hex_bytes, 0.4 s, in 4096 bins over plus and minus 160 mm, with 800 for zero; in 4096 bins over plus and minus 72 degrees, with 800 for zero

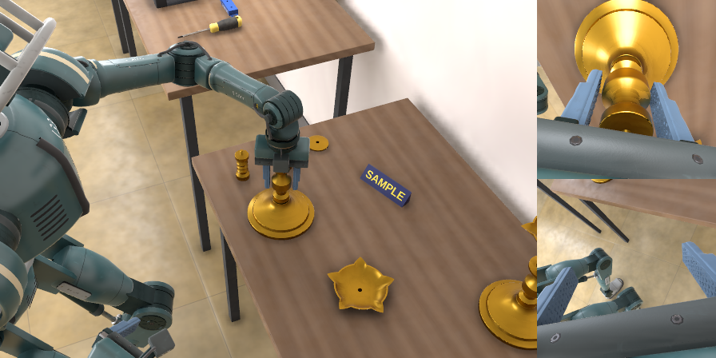R -148 755 382, 26 67 70, 82 23 -52, 110. L 25 927 867, 0 100 1, 100 0 -9, 50. Base. Camera 1032, 0 73 69, 100 0 0

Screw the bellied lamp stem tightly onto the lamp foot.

8008008008008008000007FC8017FF805801944E9A800800800
